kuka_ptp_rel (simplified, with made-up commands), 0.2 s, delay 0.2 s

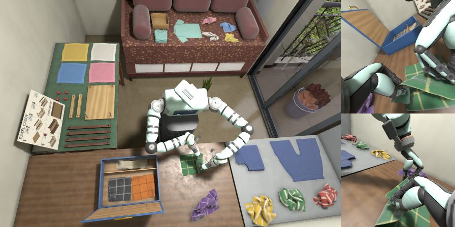R joints 88 32 -76 121 59 -89 141, 432 102 109, -3 45 -89, 99 14 4, 0, tips 10 36 103, 18 38 104, 3 44 106. L joints 96 65 -87 103 119 -45 4, 530 104 110, -13 -7 -99, -50 87 0, 0, tips 11 -29 106, 17 -40 105, 4 -41 106. Torso joints 165. Base. Camera 790 -307 1580, -44 13 -89, 10 99 9

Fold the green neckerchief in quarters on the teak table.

R: PTP_REL {A1 -1.55, A2 2.43, A3 -0.16, A4 1.64, A5 -1.40, A6 1.18, A7 -1.00}
L: PTP_REL {A1 1.27, A2 -4.35, A3 -0.49, A4 -2.94, A5 1.17, A6 -4.27, A7 -1.42}
